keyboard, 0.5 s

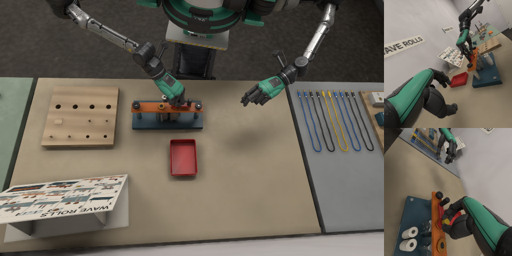R 2 765 447, 2 99 -15, 89 -8 -45, 9, tips 15 34 124, 24 56 125, 7 60 125, -10 43 56, -22 42 51. L 299 749 454, -42 87 -27, 74 50 46, 50, tips 15 -14 124, 24 -79 126, 6 -79 126, -10 -41 66, -22 -39 59. Base. Camera 924, 9 91 40, 100 -9 0

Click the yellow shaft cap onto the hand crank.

R> f1 z16 thumb -2 -21 4 index 2 18 2 middle 1 17 4 ring 0 -2 2 little -1 0 2
